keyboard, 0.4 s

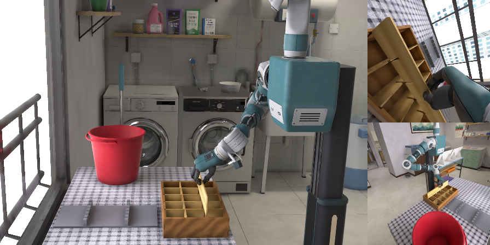R 87 629 1717, -9 89 45, -97 2 -24, 0, tips 17 42 122, 21 57 124, 5 55 122, -10 38 59, -21 37 55. Base. Camera 1502, 1 23 97, 100 -2 0

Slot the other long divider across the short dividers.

> f8
